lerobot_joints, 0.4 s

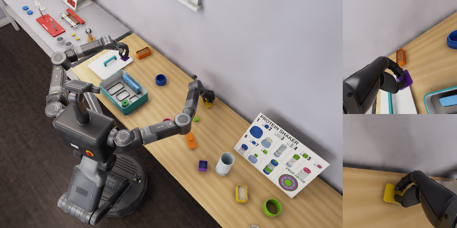R joints 97 50 -98 62 -122 72 -104, 636 -498 26, 0 0 -100, 56 -83 0, 10, tips 15 32 124, 24 55 125, 6 58 126, -10 40 63, -21 40 57. L joints 110 32 -95 74 81 -64 33, 656 157 158, 1 1 -100, -97 22 0, 10, tips 15 -32 124, 24 -57 125, 7 -58 125, -10 -43 56, -22 -42 51. Torso joints 232. Base. Camera -384 -690 1435, 49 22 -84, 42 -91 0
{"right_j1.pos": 97.2, "right_j2.pos": 50.0, "right_j3.pos": -98.3, "right_j4.pos": 62.3, "right_j5.pos": -121.8, "right_j6.pos": 72.2, "right_j7.pos": -104.5, "right_grip.pos": 10, "right_thumb_x.pos": 15.3, "right_thumb_y.pos": 32.0, "right_thumb_z.pos": 124.3, "right_index_x.pos": 24.1, "right_index_y.pos": 54.9, "right_index_z.pos": 125.5, "right_middle_x.pos": 6.0, "right_middle_y.pos": 58.2, "right_middle_z.pos": 125.6, "right_ring_x.pos": -10.0, "right_ring_y.pos": 40.3, "right_ring_z.pos": 63.5, "right_little_x.pos": -21.3, "right_little_y.pos": 39.6, "right_little_z.pos": 57.1, "left_j1.pos": 110.1, "left_j2.pos": 32.2, "left_j3.pos": -94.9, "left_j4.pos": 74.3, "left_j5.pos": 81.1, "left_j6.pos": -64.0, "left_j7.pos": 32.6, "left_grip.pos": 10, "left_thumb_x.pos": 15.4, "left_thumb_y.pos": -32.2, "left_thumb_z.pos": 124.2, "left_index_x.pos": 23.9, "left_index_y.pos": -56.5, "left_index_z.pos": 125.3, "left_middle_x.pos": 6.9, "left_middle_y.pos": -57.8, "left_middle_z.pos": 125.1, "left_ring_x.pos": -9.9, "left_ring_y.pos": -43.1, "left_ring_z.pos": 56.1, "left_little_x.pos": -21.9, "left_little_y.pos": -42.2, "left_little_z.pos": 50.8, "t1.pos": 232.4, "forward.pos": 0.0, "left.pos": 0.0, "turn_left.pos": 0.0}

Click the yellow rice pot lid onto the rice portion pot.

{"right_j1.pos": 99.9, "right_j2.pos": 50.3, "right_j3.pos": -97.5, "right_j4.pos": 62.9, "right_j5.pos": -121.2, "right_j6.pos": 75.0, "right_j7.pos": -106.1, "right_grip.pos": 0, "right_thumb_x.pos": 16.2, "right_thumb_y.pos": 40.6, "right_thumb_z.pos": 122.4, "right_index_x.pos": 23.3, "right_index_y.pos": 51.2, "right_index_z.pos": 124.1, "right_middle_x.pos": 6.5, "right_middle_y.pos": 53.9, "right_middle_z.pos": 123.5, "right_ring_x.pos": -10.0, "right_ring_y.pos": 40.2, "right_ring_z.pos": 59.0, "right_little_x.pos": -20.2, "right_little_y.pos": 40.8, "right_little_z.pos": 54.1, "left_j1.pos": 110.1, "left_j2.pos": 32.3, "left_j3.pos": -94.9, "left_j4.pos": 74.4, "left_j5.pos": 81.1, "left_j6.pos": -64.0, "left_j7.pos": 32.6, "left_grip.pos": 0, "left_thumb_x.pos": 16.2, "left_thumb_y.pos": -44.0, "left_thumb_z.pos": 120.5, "left_index_x.pos": 22.1, "left_index_y.pos": -49.8, "left_index_z.pos": 122.7, "left_middle_x.pos": 6.1, "left_middle_y.pos": -52.4, "left_middle_z.pos": 123.2, "left_ring_x.pos": -10.1, "left_ring_y.pos": -42.9, "left_ring_z.pos": 56.0, "left_little_x.pos": -21.4, "left_little_y.pos": -41.7, "left_little_z.pos": 51.1, "t1.pos": 232.4, "forward.pos": 0.1, "left.pos": 0.1, "turn_left.pos": 0.0}
